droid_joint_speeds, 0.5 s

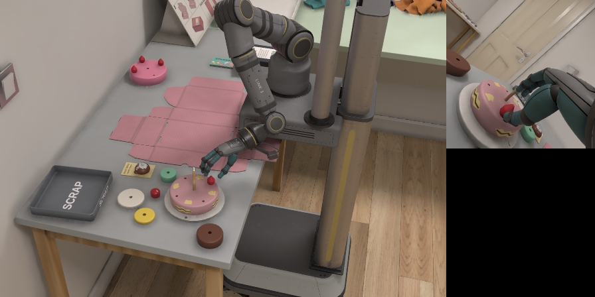R joints -44 51 42 133 -145 85 150, 190 412 84, 40 39 -83, 59 58 56, 43, tips 13 12 105, 18 67 105, 3 67 105. Torso joints 577. Base. Camera -126 1564 1120, 19 -76 -62, -97 -25 1

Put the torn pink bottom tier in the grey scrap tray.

[-0.09, 0.23, -0.15, -0.12, -0.14, 0.08, 0.06, 0.52, 0.000, 0.010, 0.000, 0.000, -0.006, 0.000, 0.000, -0.006, 0.000, 0.000, 0.000, 0.000, 0.000]
